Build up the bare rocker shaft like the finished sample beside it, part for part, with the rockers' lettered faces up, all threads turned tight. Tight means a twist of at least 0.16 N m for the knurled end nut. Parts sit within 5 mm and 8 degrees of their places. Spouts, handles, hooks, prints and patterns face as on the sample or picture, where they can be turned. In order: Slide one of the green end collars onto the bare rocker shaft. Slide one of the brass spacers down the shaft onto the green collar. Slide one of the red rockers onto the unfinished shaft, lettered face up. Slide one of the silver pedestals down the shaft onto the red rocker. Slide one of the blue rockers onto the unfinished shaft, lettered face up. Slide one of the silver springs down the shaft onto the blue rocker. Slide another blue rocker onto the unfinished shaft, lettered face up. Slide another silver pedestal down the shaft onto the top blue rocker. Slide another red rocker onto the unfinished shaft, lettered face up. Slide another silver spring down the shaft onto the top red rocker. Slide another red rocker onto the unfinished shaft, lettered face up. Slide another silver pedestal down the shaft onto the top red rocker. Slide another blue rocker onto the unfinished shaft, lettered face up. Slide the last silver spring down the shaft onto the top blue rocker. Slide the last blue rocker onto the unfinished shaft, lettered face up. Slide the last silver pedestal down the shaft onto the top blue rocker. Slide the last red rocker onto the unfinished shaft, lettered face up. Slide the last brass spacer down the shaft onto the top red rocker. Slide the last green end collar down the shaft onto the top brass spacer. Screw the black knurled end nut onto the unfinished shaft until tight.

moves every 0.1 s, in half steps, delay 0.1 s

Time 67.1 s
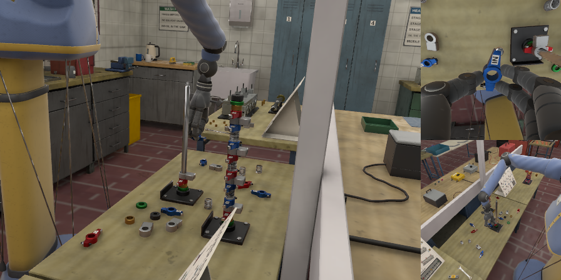C516 R489594610489599502453497412021t500478676i515524678m485518677e468463517

R497380499501574502500e467450449
R495380489499576503500
R492380479498576501500
R486384469498574501500
R486382460501570502500e443448437
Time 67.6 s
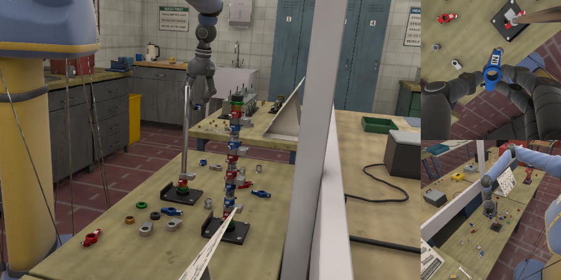C516 R488566607492599509411497455021t500478676i515524678m485518677e458450503

R485386454501564502500
R484388450499558503500
R484410455499546503500e442456453
R489432461498532501500e450446463
R491458473498518501500e466462477
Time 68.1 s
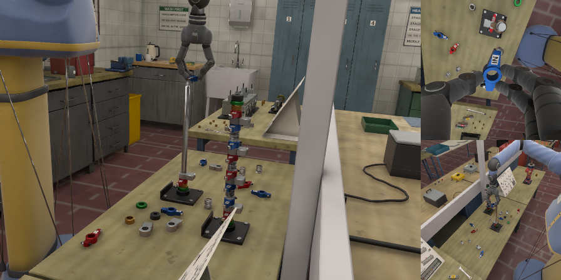C516 R484536593499599512401497512021t500478676i515524678m485518677e443437488

R495478491499508503500e485482488
R498496501e495494496
hold
hold
R492496484e480494483
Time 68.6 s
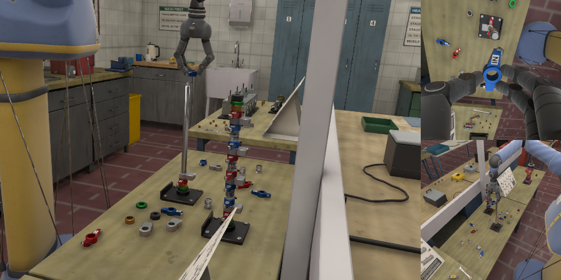C516 R484533591498599512402496518021t500478676i515524678m485518677e439431485

R486496464499498498500e463492472
R484498447e448502459
R483500441500498500500e445512458
R487502453e457514468
R494504474e475510481
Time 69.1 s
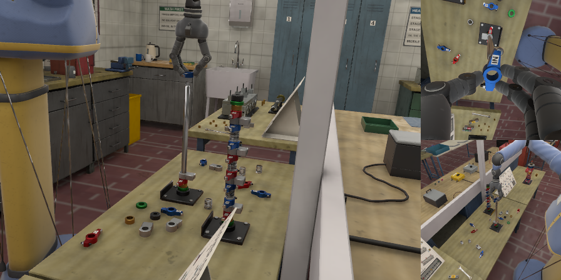C516 R481533579499599512401497517021t500478676i515524678m485518677e430430478

R498510492e488510490
R498512501e495510496
R497518504e498512496
R496522502
R496524502
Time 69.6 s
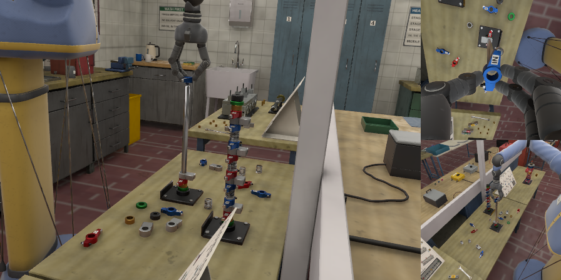C516 R481537577498599512401496517021t500478676i515524678m485518677e427432476

R496526502
R497532504
R498538501502500499500
R498538501509500500500
R499536498516500501500
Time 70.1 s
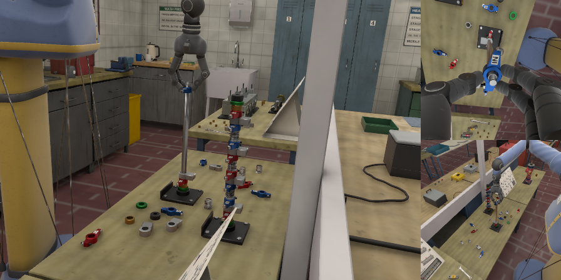C516 R481547576498599513401496517021t500478676i515524678m485518677e428437476

R497534495524500503500
R496534497529500503500
R498534496530500502500e440530466
R498534496529500503500
R498534496526500503500
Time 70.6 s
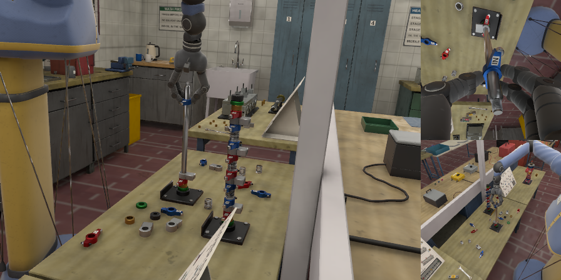C516 R481556576495594533402490515020t500478676i515524678m485517676e417445469

R497536499521500501500
R497544499513502500500t500507498i500489497
R496558502
R497584504
R497606504e522538513
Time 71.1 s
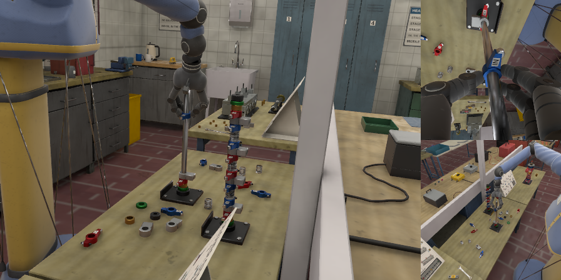C516 R481570576494588546402486514019t500478676i515524678m485515676e412453466

R498620501e530544519
R498624501e534550523
R496626502
R496622502499500498500
R496602502
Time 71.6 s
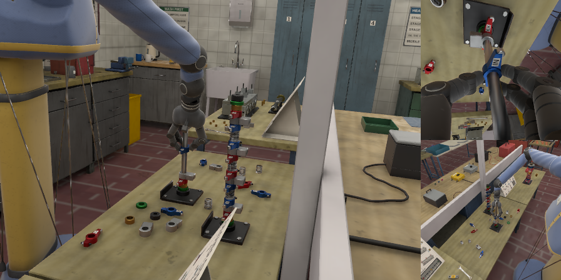C516 R481599575493588547402485513019t500478676i515524678m485515676e420465472

R496578502
R496548502e514522513
R496524502
R498506501
hold
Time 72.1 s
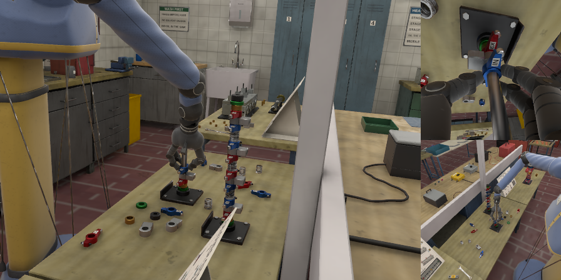C516 R481619575494588547402486513019t500478676i515524678m485515676e425473476

hold
R497498504t500506498i500491497
Rt500502499i500497499
Rt500499500i500501500m500501500
Rt500498500i500502500m500502500
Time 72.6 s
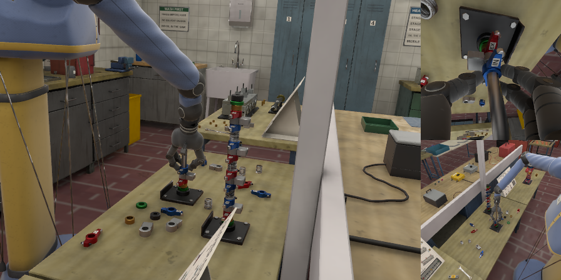C516 R481619576494588546402486513020t500477676i515524678m485515676e425474476

R498496501t500497500i500503500m500504500
Rt500496500i500504500m500505500
Rt500490500i500509500m500514502
Ri500506500m500514502
hold
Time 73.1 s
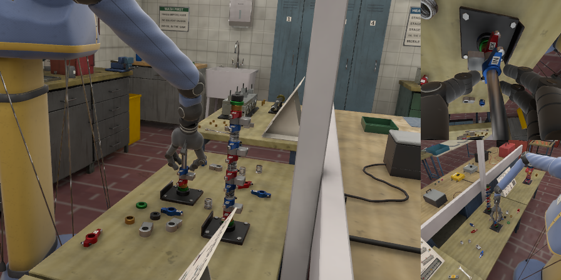C516 R481619575494588546402486513036t500469677i515531679m485525677e425474476

Rm500506501
hold
hold
R495482489496500500500
R493468472490500498500
R496464448483500497500
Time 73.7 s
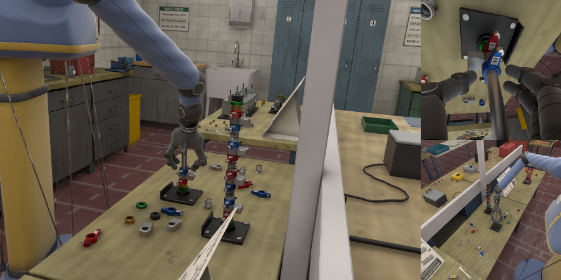C516 R481619575494589546402486513045t500465677i515533679m485533678e424473476

R506470432476498497500
R533484429469496496500
R562500441464494496500t500504500i500496499m500496500e557482534
R579524462463492494500t500503499i500497499m500498499e588496558
R582544481463492494500t500503500i500497500m500497500
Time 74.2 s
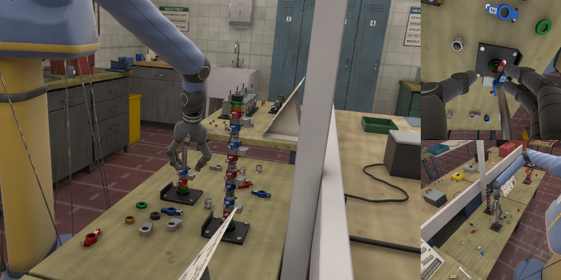C516 R485613559496596528401492514045t500465677i515533679m485533678e426466476

R568562497468492494500t500502500i500498500m500498500
R553570507473494496500t500505499i500495499m500495499
R531564509482496496500t500501500i500499500m500499500
R518548509492496497500
R505526504t500498501
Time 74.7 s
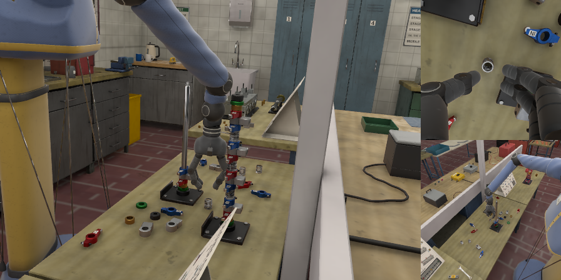C516 R503629555499600501400499509034t500471676i515527678m485527677e446473493

hold
Ri500501500
hold
R499500503
R502518504
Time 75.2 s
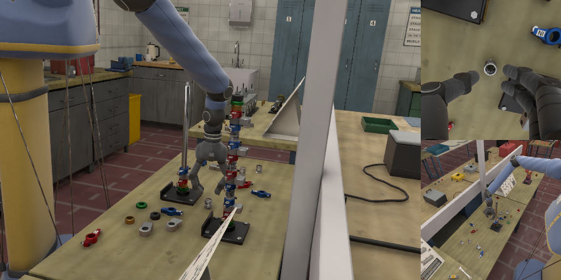C516 R504633556500600500400500507037t500469677i515529678m485528678e448475495

R502536504e512522519
R502540504
R500534504
R496524502
R496514500
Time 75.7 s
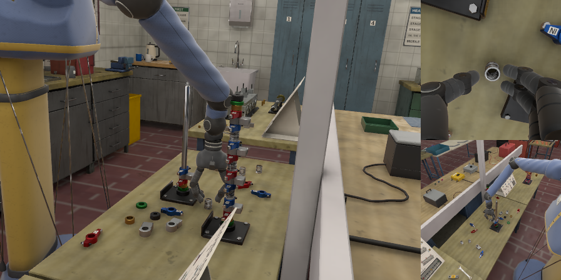C516 R505641556499600500400499508037t500469677i515529678m485528678e450480499

R498504501
hold
hold
Rt500504500i500496500m500496500
Rt500512500i500488500m500488500
Rt500512500i500488500
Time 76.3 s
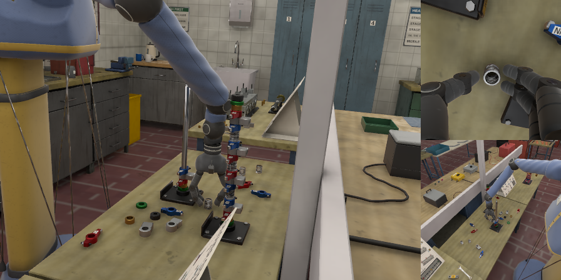C516 R505643556500600500400500508035t500470677i515529678m485528678e450481499

Rt500511500i500488500m500489500
Rt500501499i500499499m500501500
Rt500503497i500496497m500501499
Rt500504497
Rt500508498i500492498m500496499
